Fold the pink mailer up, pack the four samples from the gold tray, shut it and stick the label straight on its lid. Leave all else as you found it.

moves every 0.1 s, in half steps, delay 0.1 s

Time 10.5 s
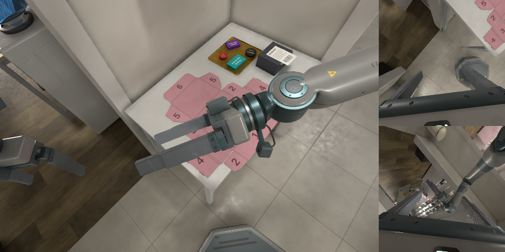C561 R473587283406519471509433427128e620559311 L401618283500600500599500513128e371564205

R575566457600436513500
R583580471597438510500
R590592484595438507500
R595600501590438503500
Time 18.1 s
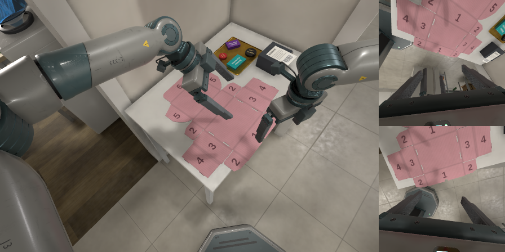C561 R556644320500600500592500540128e638560304 L519623340558582494519494598128e422553282

L461554512517550536500e546534534
L463546513515546533500e546530531
L466538513510540529500e542528527
L470530512509534524500e536528524
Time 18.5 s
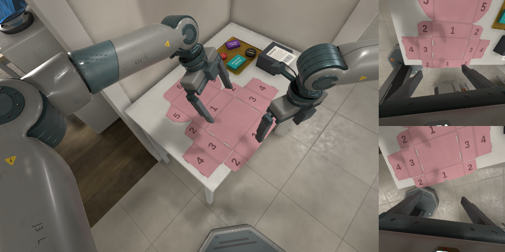C561 R557644320500600500592500540128e638560304 L512634342535593489552490585128e430559288

L471524510506530521500e532524519
L476518509507524519500e529516516
L481514507504518516500e525512512
L487508504502512511500e518516510
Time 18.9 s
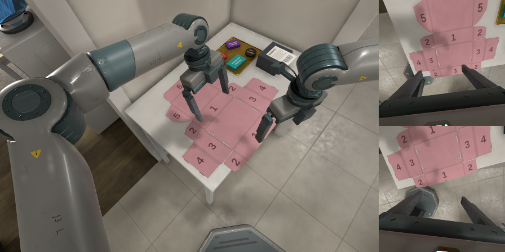C561 R557644320500600500592500540128e638560304 L507639345519597488569495572128e436562291

L493504501501508507500e511514506
L496502498
hold
hold
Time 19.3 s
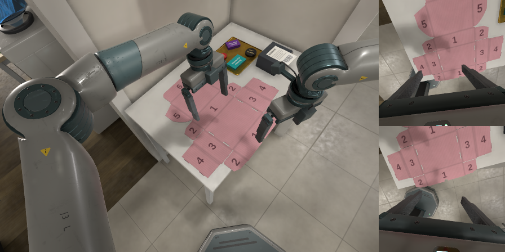C561 R557644320500600500592500540128e638560304 L505641345513598488574498568128e438564292

hold
hold
hold
L499496496
L499494496
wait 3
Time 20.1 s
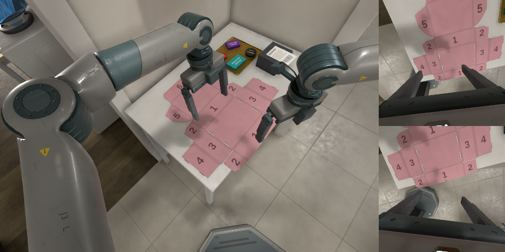C561 R557644320500600500592500540128e638560304 L505640345513598488574499568128e437563292

R508518506500494500460 L511522503500498500493
R515542513500490500460 L525546512499496499481
R515574513500490500460 L542578521499494499500
R508596509500494500460 L553598533499492499488
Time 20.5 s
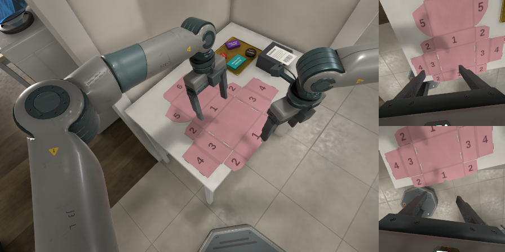C561 R558649322500600500590500543087e639562305 L508645347514598487573499569109e439566293

R496612496500502500460e484564518 L560612534497490500500
R488612487501508499460 L560610534497490500493
R486596483503508500460 L550594527499490499500
R489574486501508501482 L538574520
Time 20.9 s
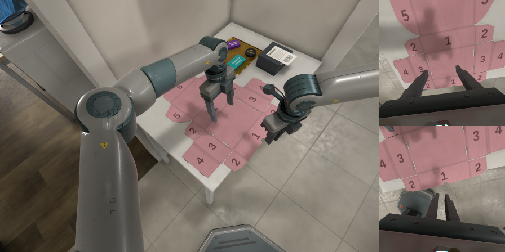C561 R558669321500600499591500542006e637573307 L518665353515598486569501573090e452579299

R493542490 L522542512501496499500
L511518503
R497502497
hold
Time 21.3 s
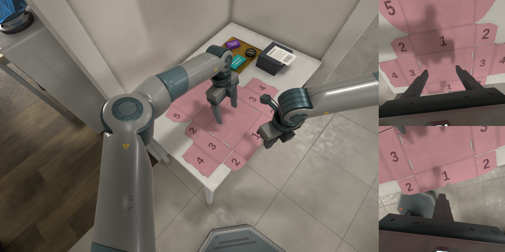C561 R557677320500600500592501539000e636580309 L523673355516598486567500574090e459586300

hold
hold
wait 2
R496496498
hold
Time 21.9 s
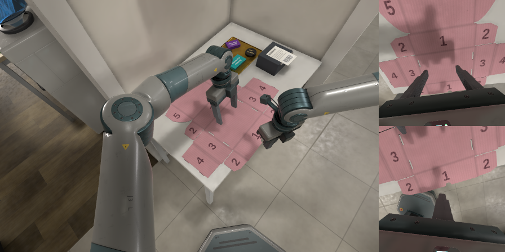C561 R557677320499600500592501539000e636580309 L523673355516598486567500574090e459586300

hold
hold
R499502499 L500514497
R500508500 L501532499
R500514500 L501550499e521532502
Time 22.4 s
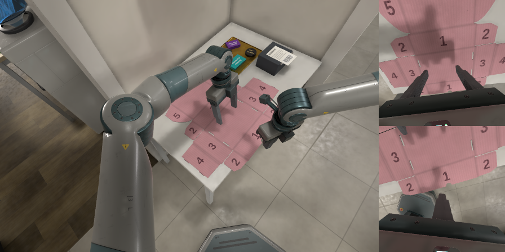C561 R556676320499600500592501539000e635580309 L523673355516598486567500574090e459587300

R500518500 L501556501
R500520500 L501550499
R500520500 L500540497
R499518501 L500528497
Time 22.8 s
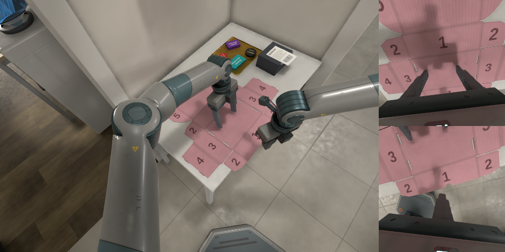C561 R556680321500600500592501539000e635582309 L523683356516598486567500574090e462592300

R497514500 L497522497
L499514499
hold
hold
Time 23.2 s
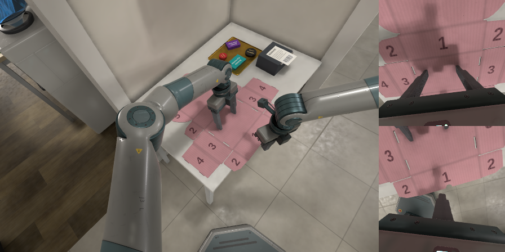C561 R556682321500600500592500539000e635584309 L523686356516598486567500574090e463594300

R500500500
hold
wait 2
R499510501e490500504
R498522504e487510504 L499516499
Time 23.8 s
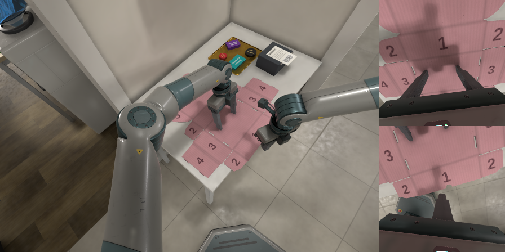C561 R556683321499600500592500539000e635584309 L523686356516598486567500574090e464595300

R498526504
R499522501
R493512507
R488504511
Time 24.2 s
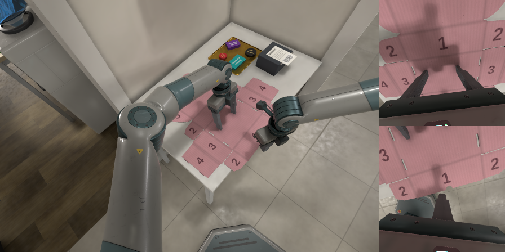C561 R556687321500600500592500539000e633586310 L523686356516598486567500574090e464594300

hold
R493498504
R493490504
R493480504
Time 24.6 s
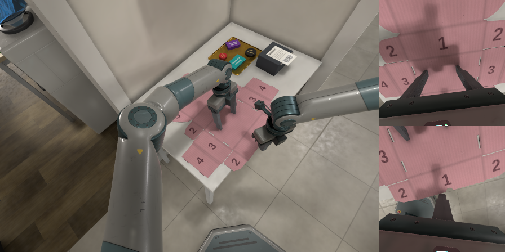C561 R555687322500600499592500539000e632586310 L523686356515598486567500574090e464594300

R491468505505500506500
R490460507510500510500
R487454510515500516500
R481452515521500522500
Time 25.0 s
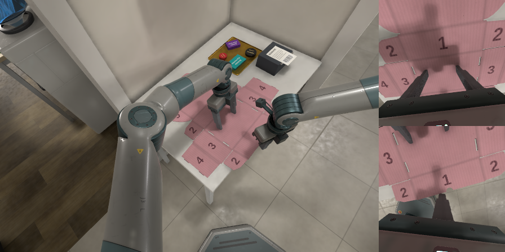C561 R555684323498600501592501539000e634584309 L523686356515598486567500574090e464594300

R475452520525500526500
R469454526526500531500
R465460530526500531500
R461468534523500528500
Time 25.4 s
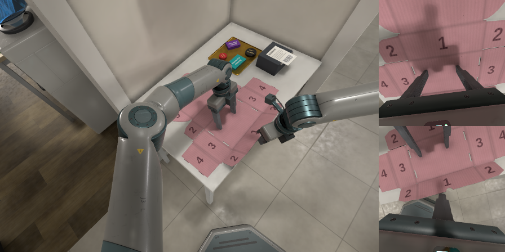C561 R552676326484598515591509540000e642583306 L523686356515598486567500574090e464594300

R461480534521500522500
R459492536516500517500
R458508534e480514511
R456522535504498504500
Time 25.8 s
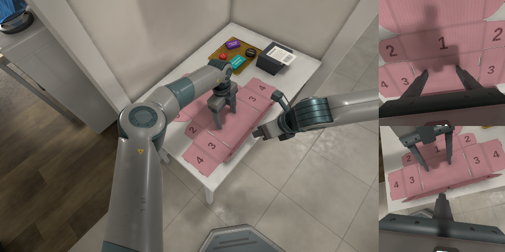C561 R545671331470592527589517542000e646585304 L523686356515598487567500574090e464594300

R462526533507482496500
R468518527512468492500
R462520533513472493500
R449528542509484497500
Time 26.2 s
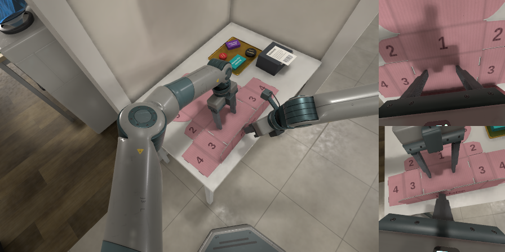C561 R539675337468591528585514550000e640586307 L523686356515598486567500574090e464594300

R449540539
R459544530
R475530518
R490524507
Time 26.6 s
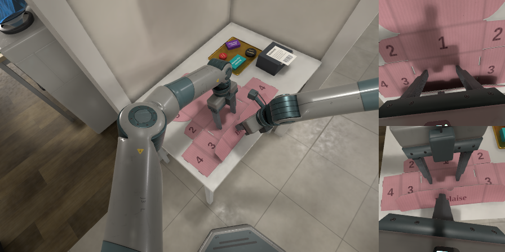C561 R532679343467590529582511556000e632589310 L523686356515598487567500574090e464594300

R516504491495500494500
R546482473486500485516
R576450464478500477500
R582420464475500474514
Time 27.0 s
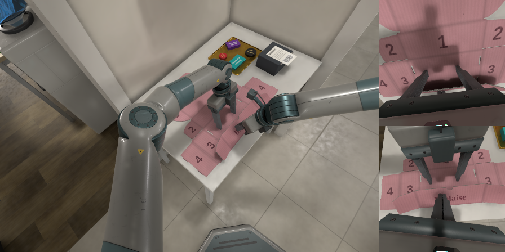C561 R534679343470592527582510556016e633588310 L523686356515598487567500574090e464594300

R571412480478500474500
R551424487482500478500e500428494
R528450495488500487500e493456498
R511476498493500493500
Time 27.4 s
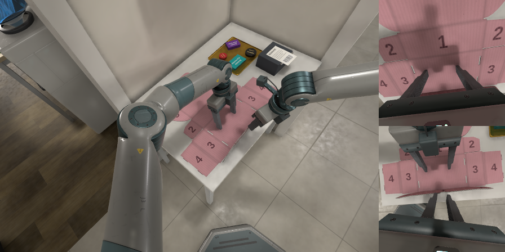C561 R547666338484598515583506555030e636574308 L523686356515598487567500574090e464594300

hold
hold
hold
hold
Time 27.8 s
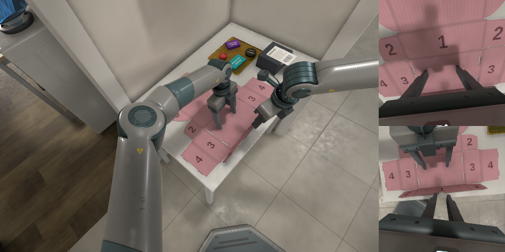C561 R549663338487598512583505555030e636571308 L523686356515598487567500574090e464594300

R500500500
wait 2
R500500500 L497498497
L494484497500500500467
L481474482507500499500
L469470461516500499500
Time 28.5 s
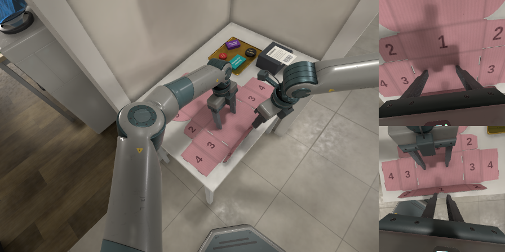C561 R549664338487598511584505555030e636571308 L523686356515598486567500574076e463594300

L456472442520500498467
L448474428523500498500
R499500499500500500515 L444474420526498498472
R488502514496500496500 L445478409530498499500
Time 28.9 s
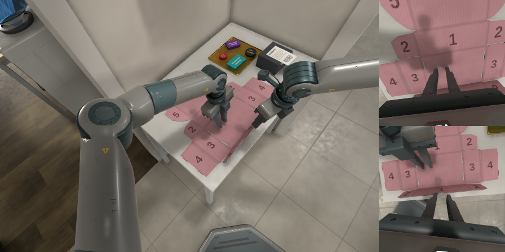C561 R549663338487598512583505555030e636571308 L516681348515599498567491574024e445584297

R475504532492500491538 L449482402530496502500
R456504552486500485500 L458490394530496505500
R443508568482500481516 L468498390527494508500
R437516573481500480500 L477504388527494511500
